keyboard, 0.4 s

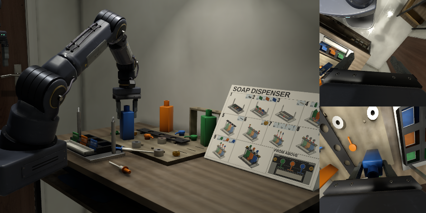R -138 294 1561, 0 100 0, -91 0 -42, 58. L -641 68 1445, 0 100 0, -93 0 37, 110. Base. Camera 1192, 0 16 99, 100 0 0

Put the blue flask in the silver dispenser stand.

R> f3 s1 x13
